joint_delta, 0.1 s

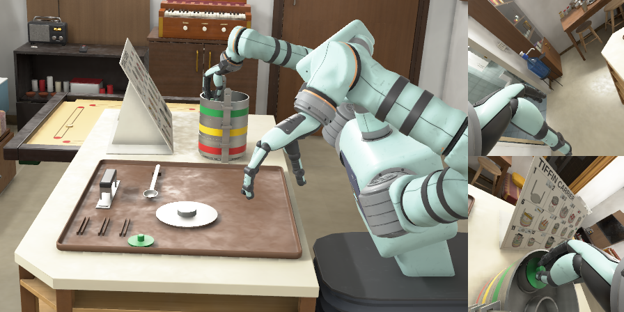R joints 128 118 -83 115 115 -114 103, 482 -487 166, -1 -2 -100, 71 -71 1, 6, tips 12 32 104, 20 50 106, 5 50 106. L joints 87 137 -28 116 144 -110 84, 386 429 268, 0 0 -100, -87 -50 0, 81, tips 13 10 103, 18 -89 104, 3 -90 105. Torso joints 83. Base. Camera 487 1382 640, -4 -94 -33, -100 2 5

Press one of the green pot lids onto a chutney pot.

R499501499501498502499494t500503499i500498499m500498499 L500500499501500501500500 B500500500
